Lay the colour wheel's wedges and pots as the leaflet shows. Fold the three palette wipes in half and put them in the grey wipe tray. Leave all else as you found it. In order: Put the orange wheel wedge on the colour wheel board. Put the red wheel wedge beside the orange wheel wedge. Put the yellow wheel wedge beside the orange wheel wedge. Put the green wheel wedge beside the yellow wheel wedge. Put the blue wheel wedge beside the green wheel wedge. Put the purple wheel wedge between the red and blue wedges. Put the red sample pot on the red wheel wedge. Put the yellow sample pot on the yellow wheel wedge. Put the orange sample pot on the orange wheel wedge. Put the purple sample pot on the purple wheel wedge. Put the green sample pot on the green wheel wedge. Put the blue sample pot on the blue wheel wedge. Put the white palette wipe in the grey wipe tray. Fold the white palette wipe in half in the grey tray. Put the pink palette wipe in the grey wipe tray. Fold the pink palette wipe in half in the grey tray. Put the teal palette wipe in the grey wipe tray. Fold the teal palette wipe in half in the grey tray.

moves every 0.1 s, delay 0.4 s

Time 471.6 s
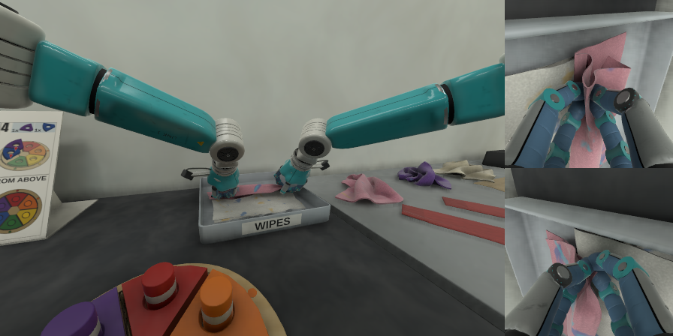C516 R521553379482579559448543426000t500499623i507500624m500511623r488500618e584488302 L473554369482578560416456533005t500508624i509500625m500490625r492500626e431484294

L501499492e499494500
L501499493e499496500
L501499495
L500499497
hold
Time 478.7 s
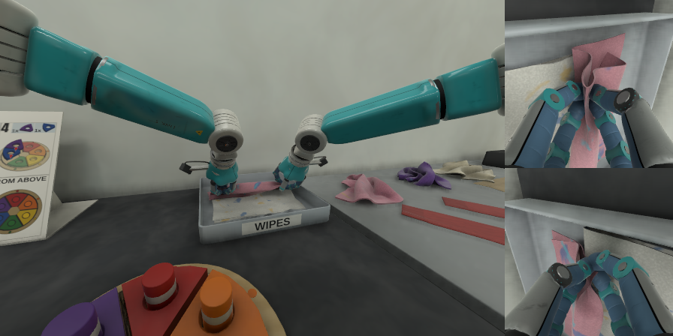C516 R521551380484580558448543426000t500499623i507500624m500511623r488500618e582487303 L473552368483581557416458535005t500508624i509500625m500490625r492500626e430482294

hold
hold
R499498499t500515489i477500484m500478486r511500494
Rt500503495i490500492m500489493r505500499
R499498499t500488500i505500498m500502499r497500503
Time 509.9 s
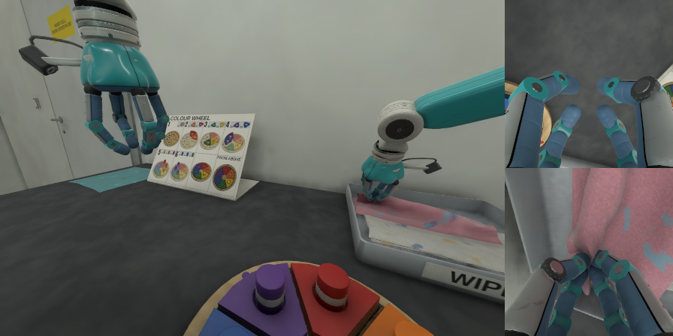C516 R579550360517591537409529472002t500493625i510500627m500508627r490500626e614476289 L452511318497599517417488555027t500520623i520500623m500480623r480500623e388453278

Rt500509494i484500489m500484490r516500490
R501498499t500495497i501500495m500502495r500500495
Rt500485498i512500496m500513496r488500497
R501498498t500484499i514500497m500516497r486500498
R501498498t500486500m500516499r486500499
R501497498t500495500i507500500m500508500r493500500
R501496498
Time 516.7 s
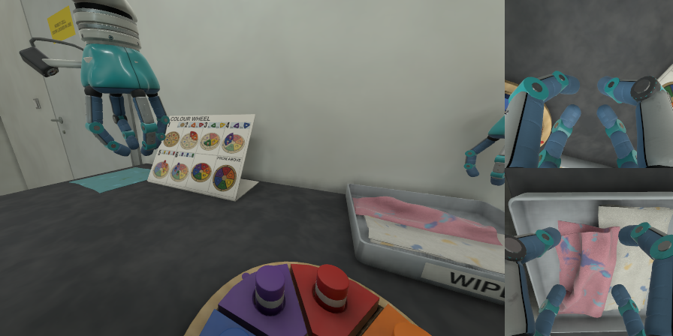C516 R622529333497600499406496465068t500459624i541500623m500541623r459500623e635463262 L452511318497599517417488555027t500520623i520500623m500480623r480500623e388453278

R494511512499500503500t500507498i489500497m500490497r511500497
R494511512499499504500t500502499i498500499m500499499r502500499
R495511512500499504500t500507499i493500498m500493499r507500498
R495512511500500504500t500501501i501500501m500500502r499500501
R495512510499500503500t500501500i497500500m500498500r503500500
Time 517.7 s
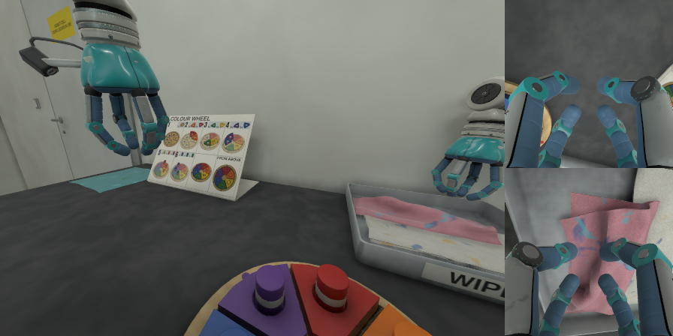C516 R616542346483598495408482465031t500477623i521500622m500522622r479500622e626473277 L452511318497599517417488555027t500520623i520500623m500480623r480500623e388453278

R500512500
R500510500r499500500
R500507500
R500504500
R500503499
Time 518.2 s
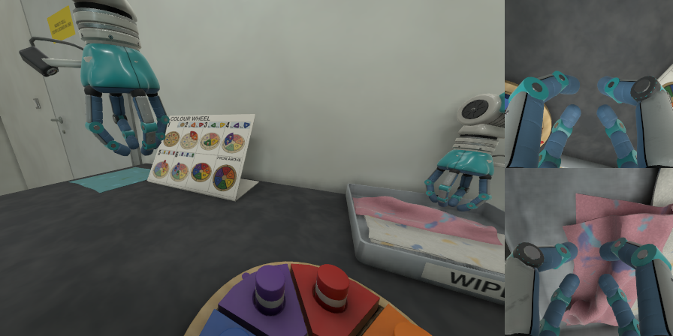C516 R616550347482598495408481465032t500477623i522500623m500523623r478500623e624478280 L452511318497599517417488555027t500520623i520500623m500480623r480500623e388453278

hold
hold
hold
hold
hold
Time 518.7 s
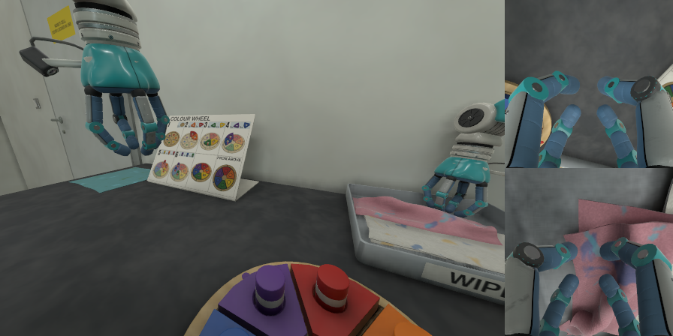C516 R616554347482598495408482465032t500477623i523500623m500523623r477500623e623480280 L452511318497599517417488555027t500520623i520500623m500480623r480500623e388453278

R500499499
R500501499
R500502499
R500502499
R500502499
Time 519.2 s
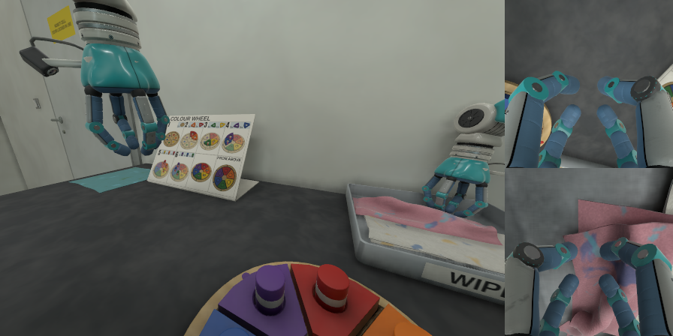C516 R616554347482598495408482465032t500477623i523500623m500523623r477500623e623481280 L452511318497599517417488555027t500520623i520500623m500480623r480500623e388453278

R500501499
R500501499
hold
R500500499
R500499499
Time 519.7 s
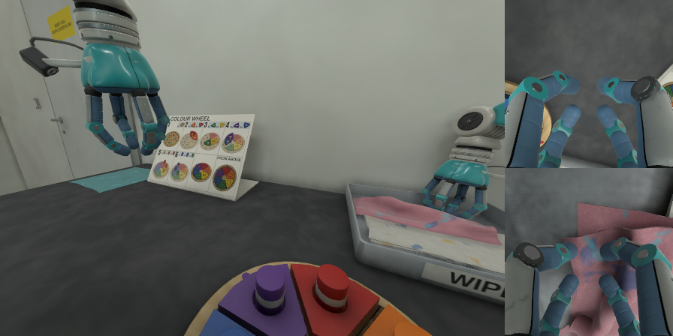C516 R616556347482598495408481465032t500477623i523500623m500523623r477500623e623481280 L452511318497599517417488555027t500520623i520500623m500480623r480500623e388453278

hold
Rt500499500
hold
hold
hold
hold
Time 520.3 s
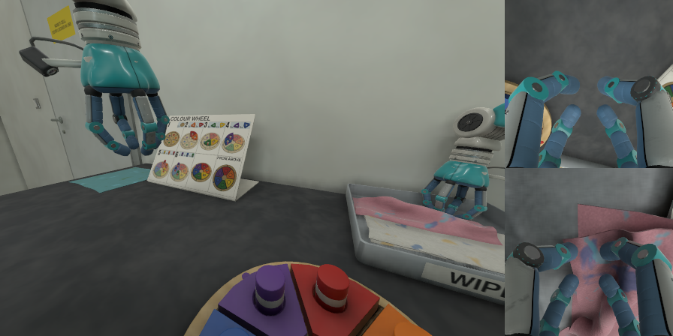C516 R616556347482598495408482465032t500477623i523500623m500523623r477500623e623482280 L452511318497599517417488555027t500520623i520500623m500480623r480500623e388453278

R501499499t500499501
R502499499
R503500498
R504500497
R505500496t500498501
R506500496t500497501
R506500496
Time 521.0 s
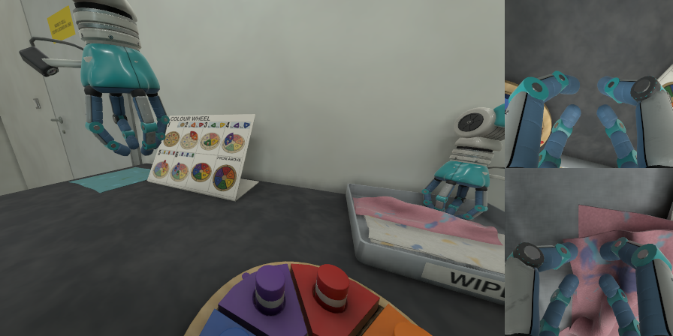C516 R616556347482598495408482465032t500478623i523500623m500523623r477500623e623482280 L452511318497599517417488555027t500520623i520500623m500480623r480500623e388453278

R506500496
R506500496
R506500496t500496501
R506500496
R505500496
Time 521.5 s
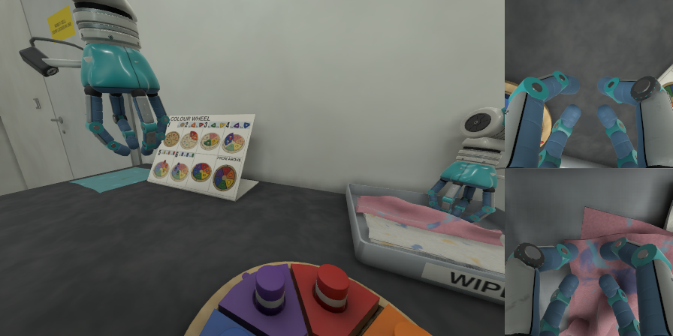C516 R619556346482598495408482465032t500478623i523500623m500523623r477500623e625482279 L452511318497599517417488555027t500520623i520500623m500480623r480500623e388453278

R505500497
R504500497
R503500498
R502500498
hold
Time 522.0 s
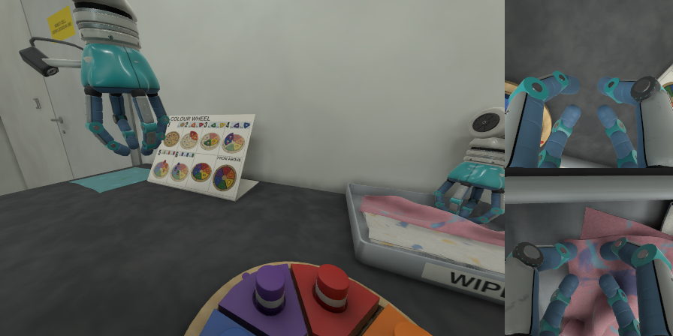C516 R621556344482598495408482465033t500477623i523500623m500523623r477500623e626482278 L452511318497599517417488555027t500520623i520500623m500480623r480500623e388453278

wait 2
R500498499
R500496499t500496501
R500494499t500497501
R500491500t500499500
R500488500t500502499
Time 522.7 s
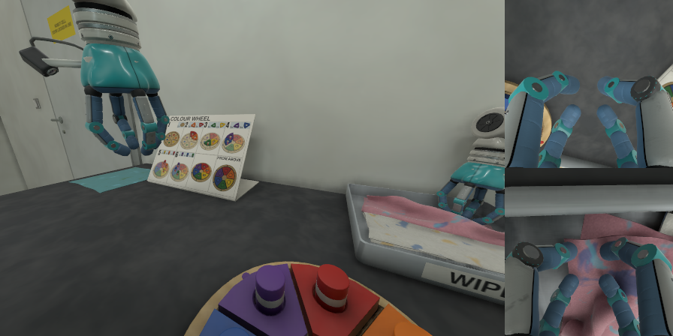C516 R622556344482598495408482465033t500477623i523500623m500523623r477500623e626482277 L452511318497599517417488555027t500520623i520500623m500480623r480500623e388453278

R500486499t500498499i505500500m500505500r495500500
R498486499t500490499i513500500m500513500r487500500
R496486501t500490500r488500500
R490487503499502498500
R484488505498503496500
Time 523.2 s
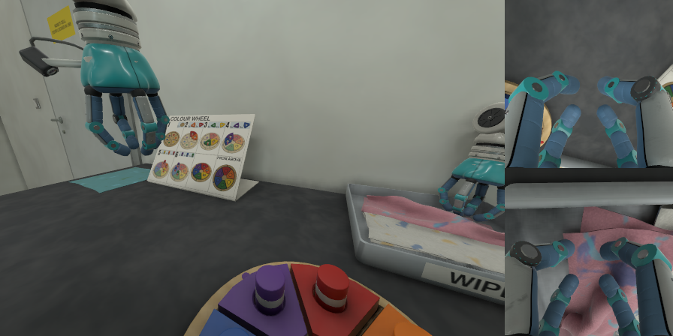C516 R623553344482598495408482465035t500474624i523500623m500523623r477500623e627480277 L452511318497599517417488555027t500520623i520500623m500480623r480500623e388453278

R480491506498503495500t500499500
R480493506498504494500
R480494506498504494500
R479493507498503495500
R479495507499503497500
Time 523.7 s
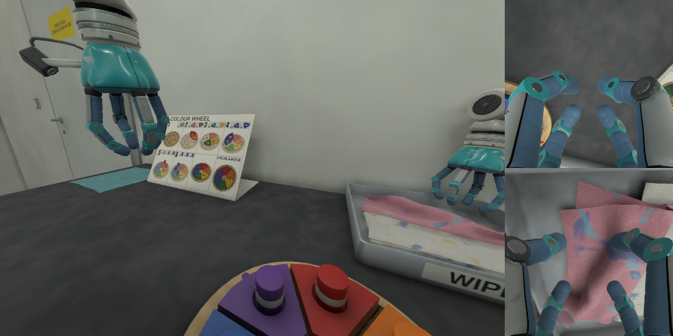C516 R618546345485599494407484467057t500465623i535500623m500535623r465500623e626477278 L452511318497599517417488555027t500520623i520500623m500480623r480500623e388453278

R480497508499504498500e488498511
R480499508500505499500e488497511
R481499508500505500500e489499509
R484500506500504500500e491503508
R487500505500503500500
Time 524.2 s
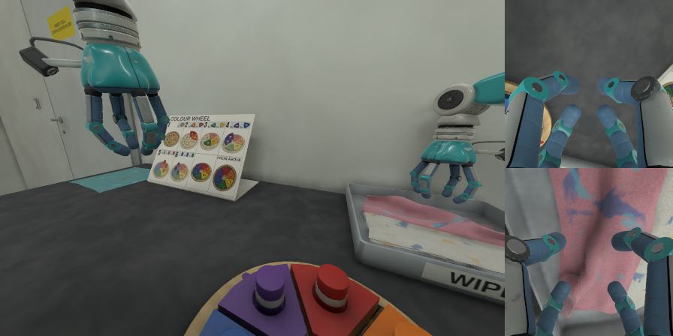C516 R608544349494599491404492474058t500464623i535500623m500536623r464500623e621475283 L452511318497599517417488555027t500520623i520500623m500480623r480500623e388453278

R491499504
R494499502500501500500
R497499501
hold
hold
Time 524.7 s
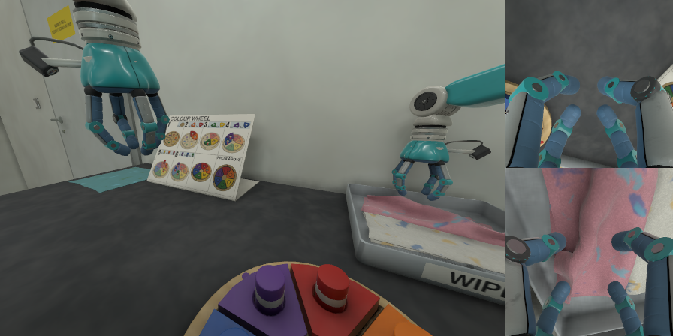C516 R598544353494599491402492482058t500464623i535500623m500536623r464500623e615475288 L452511318497599517417488555027t500520623i520500623m500480623r480500623e388453278

hold
R499499498t500491500i509500500m500508500r491500500
R497501498499499501500t500486500i514500500m500513500r486500500
R495502498498497502500
R493503498497496502500m500508500
R492504497496496502500
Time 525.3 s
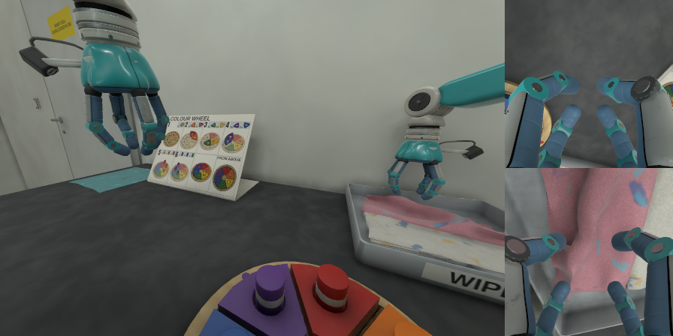C516 R597544354494599491402492483058t500464623i536500623m500536623r464500623e614476289 L452511318497599517417488555027t500520623i520500623m500480623r480500623e388453278

R491506496496495503500
R492508497497496503500
R494509498498497501500
R496509499
R499508499
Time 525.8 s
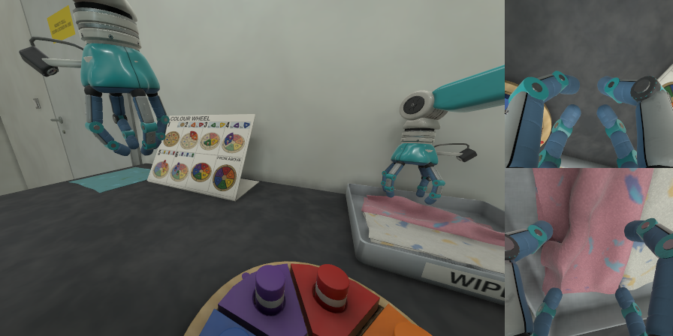C516 R594546353492599486403489478084t500451623i549500623m500548623r451500623e612478290 L452511318497599517417488555027t500520623i520500623m500480623r480500623e388453278

R500505499
R500503499
hold
hold
hold
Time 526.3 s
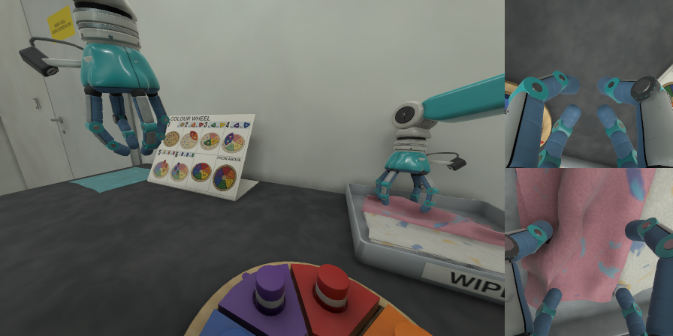C516 R591552352490598482405486474085t500451623i549500623m500549623r451500623e609482292 L452511318497599517417488555027t500520623i520500623m500480623r480500623e388453278

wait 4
R500499499
R500500499
R500502499
R500502499
R500502499
R501502499
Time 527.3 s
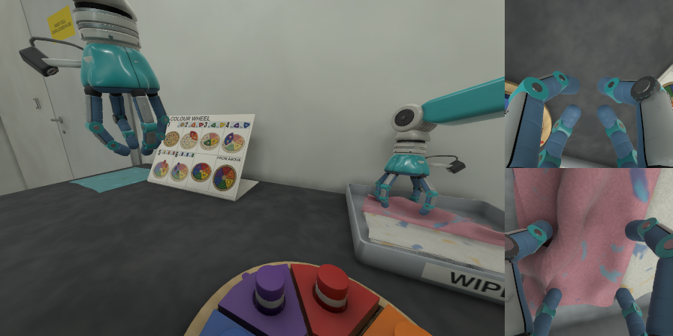C516 R591553352490598482405486474085t500451623i549500623m500549623r451500623e609482292 L452511318497599517417488555027t500520623i520500623m500480623r480500623e388453278

hold
R500500499
R499500499
R500501499
hold
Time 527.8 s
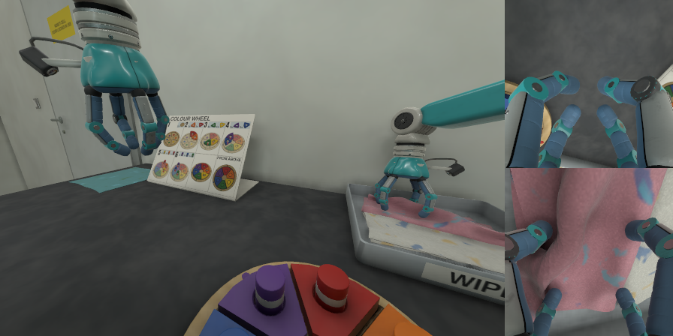C516 R591555352490598482405486474085t500451623i549500623m500549623r451500623e609483292 L452511318497599517417488555027t500520623i520500623m500480623r480500623e388453278

R500501499
R500502499
R500499499
hold
hold
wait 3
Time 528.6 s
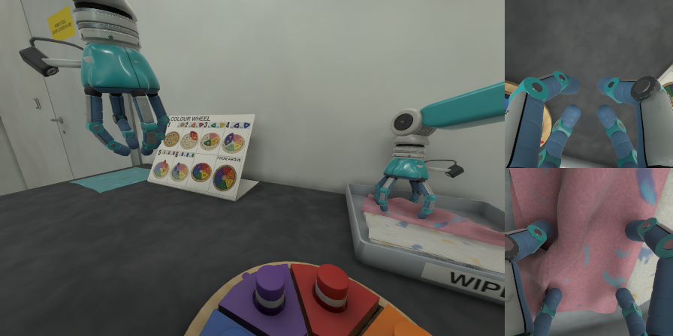C516 R591555352490598483404486474085t500451623i549500623m500549623r451500623e609484292 L452511318497599517417488555027t500520623i520500623m500480623r480500623e388453278

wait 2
R500500499r499500501
R500501499
hold
R500501497499498501500r498500500
R499501495498497501500t500496500i504500500m500505500r494500500
R498501494498497501500t500486500i513500500m500513500r484500500
R498501494499497500500t500475498i520500500m500521500r473500498
R498502494499497500500t500474497i520500500m500520500r469500495
R498502494499497500500t500485497m500513499r472500492
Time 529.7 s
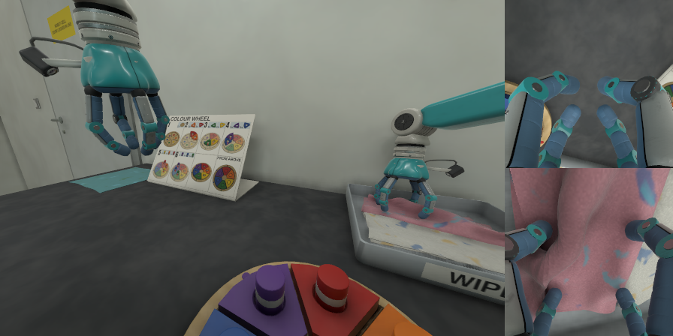C516 R591555352490598483405485472085t500450623i549500623m500549623r450500623e609484292 L452511318497599517417488555027t500520623i520500623m500480623r480500623e388453278

R499502495
R499501495499498500500t500500501r492500496
R499500494499498500500t500503502r499500500
R499500494499498501500t500505503r509500505
R498500494499498501500t500507503r512500506
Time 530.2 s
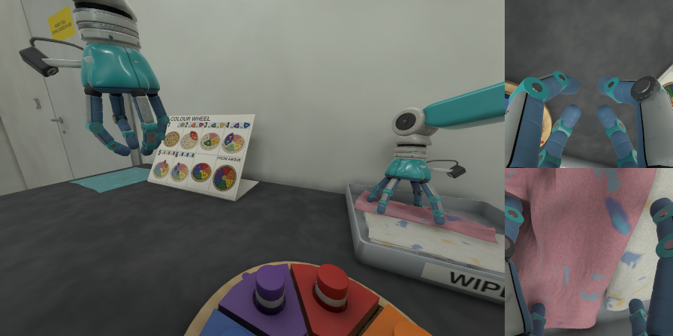C516 R590555349490598482407485468126t500424621i573500623m500572623r419500620e611483291 L452511318497599517417488555027t500520623i520500623m500480623r480500623e388453278

R498501494499498501500t500507503r511500505
R498502494500498501500t500507503r510500504
R498502494499498501500t500506503r509500503
R498501493r508500503
R498501493498498501500t500506502r507500502
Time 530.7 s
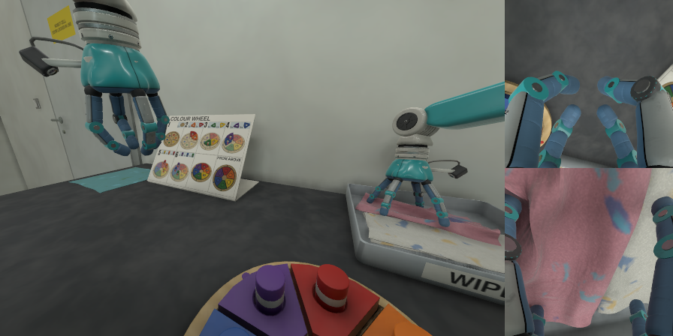C516 R589555347492598481408485464126t500425622i573500623m500573623r421500621e612482290 L452511318497599517417488555027t500520623i520500623m500480623r480500623e388453278

R499502494
R499502494499499501500
R498502493499499500500
R498501493499498500500t500503501
R499501495t500502501r502500501
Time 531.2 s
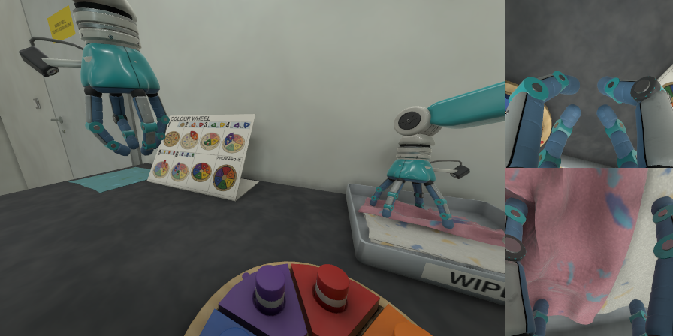C516 R589554345492598481409485461126t500428624i573500623m500573623r428500623e614481289 L452511318497599517417488555027t500520623i520500623m500480623r480500623e388453278

Rr501500501
R500502498t500501500
Rt500500501r501500501
Rt500499500r500500501
hold
Rt500499499
hold
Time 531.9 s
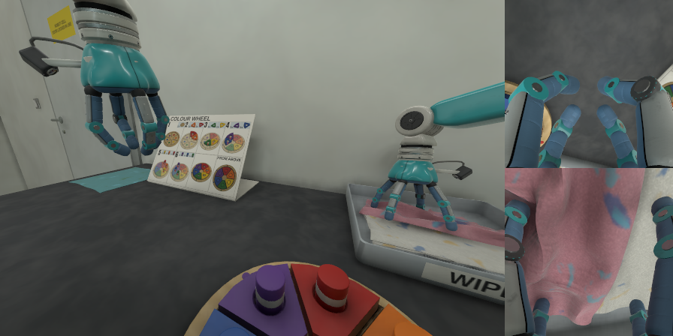C516 R588554343493598482410486459126t500430624i573500623m500573623r429500624e616481288 L452511318497599517417488555027t500520623i520500623m500480623r480500623e388453278

R500499500500500500500t500499499r500500499
R500498499499500500500t500499499
R500497498498500501500t500499499r499500499
R500493498
R500488499r499500500
R500483500
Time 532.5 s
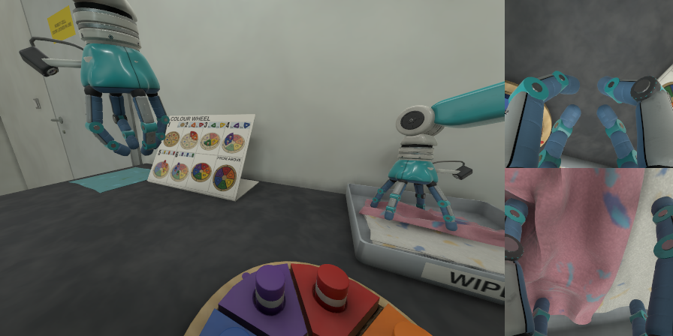C516 R588554343493598482410486459126t500428623i573500623m500573623r429500624e616481287 L452511318497599517417488555027t500520623i520500623m500480623r480500623e388453278

R500480499
R501478499
R501478499
R504478498
R509479496500501499500
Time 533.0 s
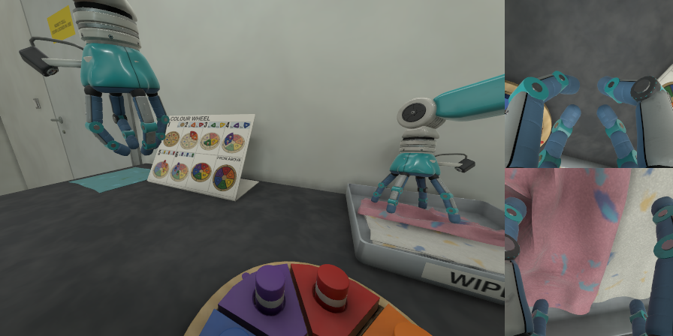C516 R588548343492598480410484459126t500427623i573500623m500573623r427500623e616478287 L452511318497599517417488555027t500520623i520500623m500480623r480500623e388453278

R516481493502501499500
R523483490504502498500
R528486488504502498500
R529488488504502498500e517488479
R528489488504501498500e516488478
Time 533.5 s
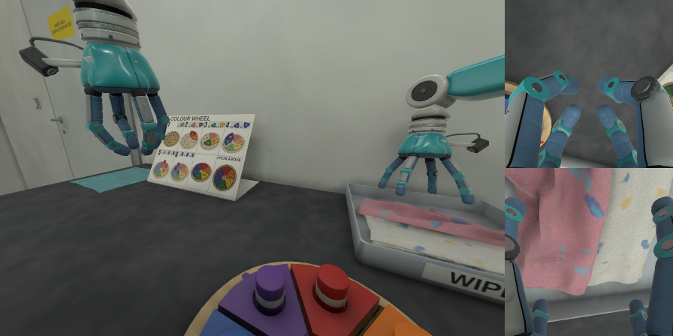C516 R590538342492598481410485460126t500427623i573500623m500573623r427500623e618474285 L452511318497599517417488555027t500520623i520500623m500480623r480500623e388453278

R528489488504501498500e515490478
R529490488504502498500
R529490488504502498500
R528490489504502498500
R526490490504502499500
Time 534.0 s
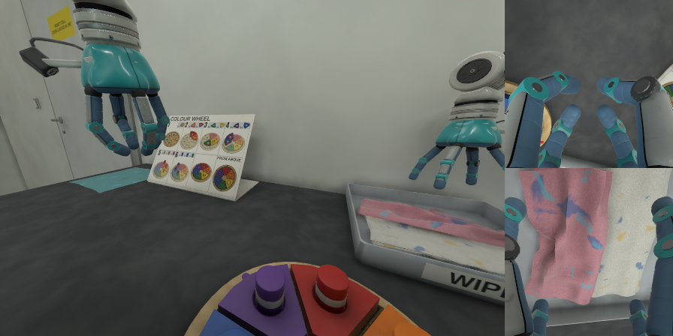C516 R607532336496599490408492462126t500427623i573500623m500573623r427500623e629467272 L452511318497599517417488555027t500520623i520500623m500480623r480500623e388453278

R523491490503501499500
R519493492502501499500
R514494494501501499500
R509496496501501499500
R504497497
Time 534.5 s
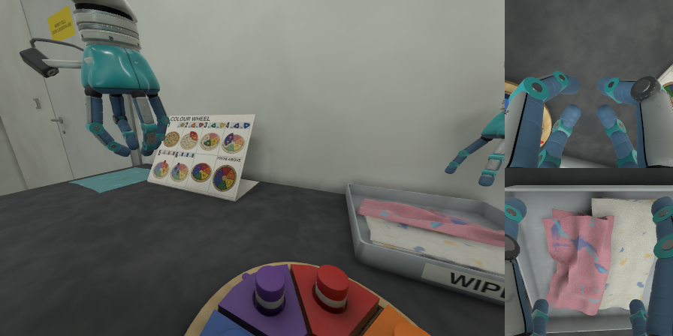C516 R620528331498600496406497465126t500427623i573500623m500573623r427500623e634464263 L452511318497599517417488555027t500520623i520500623m500480623r480500623e388453278

R501498499
hold
hold
hold
R495497498t500510501i491500500m500491501r508500500
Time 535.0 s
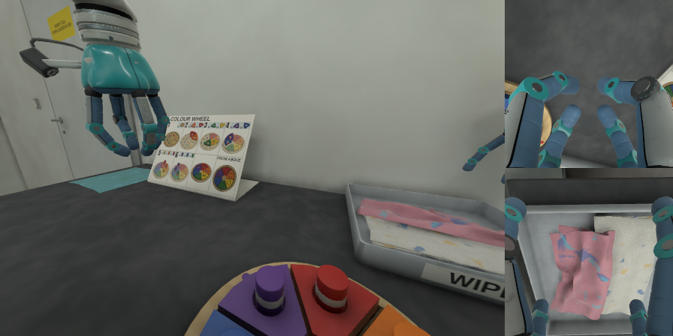C516 R626526329499600498406499466126t500427623i573500623m500573623r427500623e636463259 L452511318497599517417488555027t500520623i520500623m500480623r480500623e388453278

R489496496t500513501i488500500m500487501r512500500
R482493494501500500500t500512500m500488500
R475491492t500508499i491500499m500490499r510500499
R468489490t500505499i490500499m500491499r510500499
R462488489t500505500i489500500m500490500r511500500
R457488489501500500500t500505500i488500500m500489500r512500500
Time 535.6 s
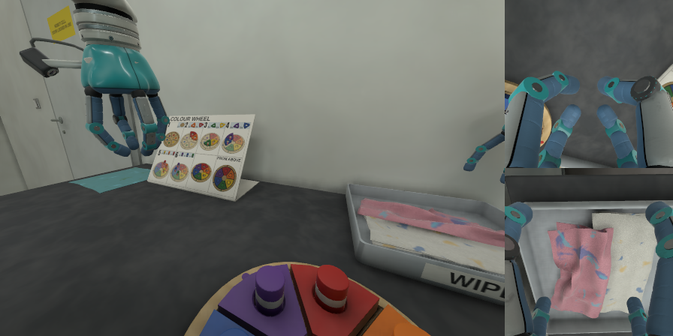C516 R624525329499600498406499466117t500435624i565500624m500566624r434500624e636463258 L452511318497599517417488555027t500520623i520500623m500480623r480500623e388453278

R455488488t500506500i488500500m500488500r512500500e495493506
R454489488t500507500i488500500m500489500r512500500
R454490489500499500500t500508500i495500500m500495500r505500500
R454492490t500508500i495500500m500495500r505500500
R454493491t500508500
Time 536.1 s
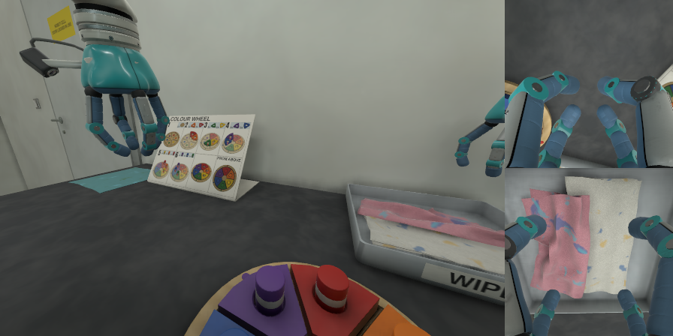C516 R606520324500600500406500466091t500446623i551500623m500550623r450500623e636461258 L452511318497599517417488555027t500520623i520500623m500480623r480500623e388453278

R453494491t500499500i495500499m500495499r505500499
R452495492t500504499i490500498m500489498r510500498
R453497493t500501500i499500500m500499500r501500500e481498526
R453498493t500507499i494500499m500494499r506500499e477496527
R453498493t500503501i504500501m500505501r495500501
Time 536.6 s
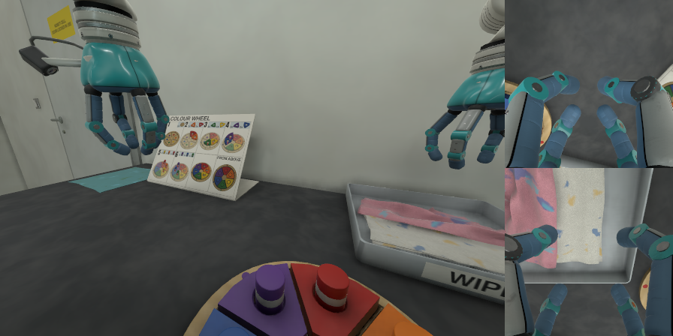C516 R581516318500600500406500465070t500457623i540500623m500540623r460500623e632458266 L452511318497599517417488555027t500520623i520500623m500480623r480500623e388453278

R453499493r496500501
R453499494
R453499494501500501500
R453498494
R453498493e462497522
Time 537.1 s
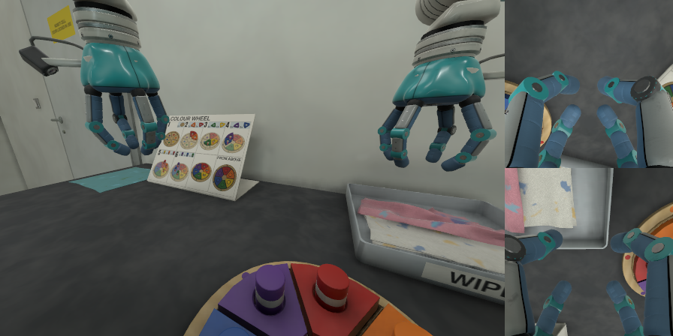C516 R555515314500600500406500465059t500462623i534500622m500534622r466500622e620458280 L452511318497599517417488555027t500520623i520500623m500480623r480500623e388453278

R455499493e460496519
R456499494500500500500
R463499495
R470498495
R479498496
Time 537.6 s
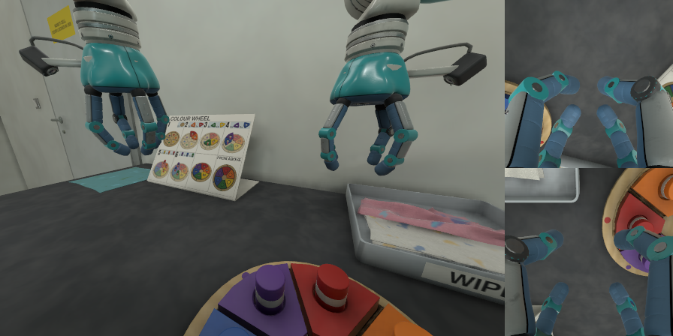C516 R527515310500600500406500465063t500462624i538500623m500538623r462500623e596457296 L452511318497599517417488555027t500520623i520500623m500480623r480500623e388453278

R485498497
hold
R498499499
hold
hold
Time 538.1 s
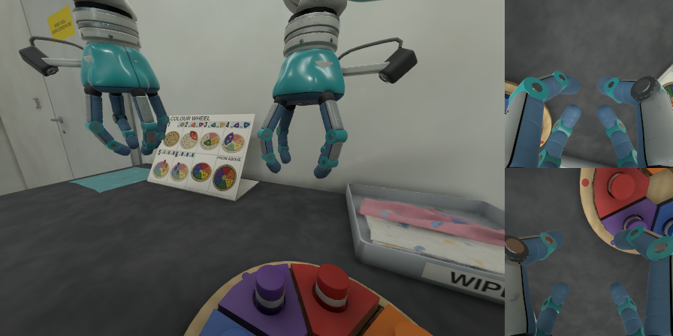C516 R512515308500600500406500465063t500462624i538500623m500538623r462500623e584457300 L452511318497599517417488555027t500520623i520500623m500480623r480500623e388453278

hold
B495500499
B485500497
B474500495
B465500492
B456501489
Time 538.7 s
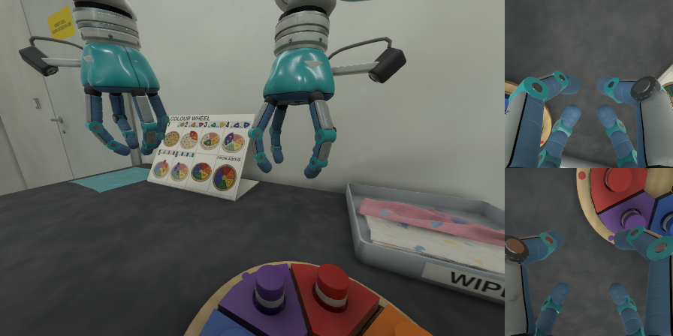C516 R510515308500600500406500465063t500462624i538500623m500538623r462500623e582457300 L452511318497599517417488555027t500520623i520500623m500480623r480500623e388453278

B448501487
B441500487
B436500487
B433500484
B432500483
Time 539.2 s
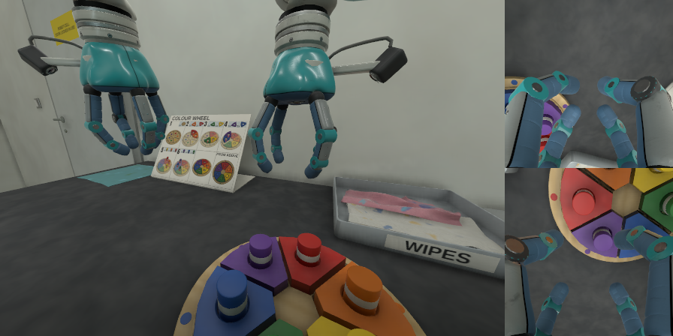C516 R510515307500600500406500465063t500462624i538500623m500538623r462500623e582457300 L452511318497599516417488555027t500520623i520500623m500480623r480500623e388453277

B432500482
B435500482
B439500481
B445500481
B454500482
